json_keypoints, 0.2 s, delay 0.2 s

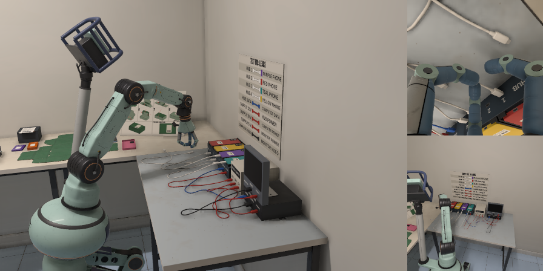R 483 285 58, 9 1 -100, 99 11 9, 17, tips 0 -3 125, 20 11 135, -20 11 135. Base. Camera 125 -1567 710, 22 93 -30, 97 -24 -2
{"arm": {"points": [472.1, 283.3, 177.2, 464.3, 283.0, 56.1, 500.7, 286.9, 59.3], "thumb": [0.0, -3.2, 125.0], "index": [20.4, 10.7, 135.1], "middle": [-20.1, 11.1, 135.1]}, "base": [0.0, 0.0, 0.000]}

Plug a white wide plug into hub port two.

{"arm": {"points": [433.8, 199.8, 178.7, 433.2, 200.2, 55.9, 484.6, 196.0, 66.9], "thumb": [0.0, -23.4, 132.1], "index": [21.3, 12.6, 133.1], "middle": [-21.6, 12.6, 132.6]}}
